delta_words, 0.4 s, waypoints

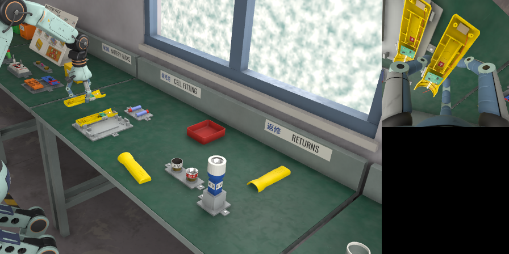R -453 774 1637, 0 100 0, -66 0 75, 51, tips 0 -38 147, 26 18 145, -25 18 145. Base. Camera 866, 2 49 87, 100 -4 0

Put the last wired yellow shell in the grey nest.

R right 112 down 8 near 120 tipnear 2 close 15t500512497i495493498m506493498
